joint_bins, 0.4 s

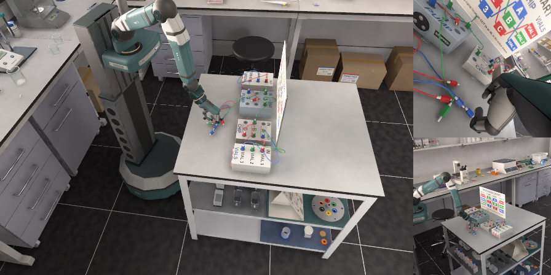R joints 11 55 116 -29 -13, 558 -86 68, 0 -14 -99, 100 0 0, 14, tips 17 27 106, 17 67 108, 6 44 74. Torso joints 822. Base. Camera 1007 -1030 1173, -30 58 -76, 91 41 -5

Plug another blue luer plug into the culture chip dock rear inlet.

122 146 118 120 129 37 128 128 128 128 128 128 128 128 128 128 128 128 128
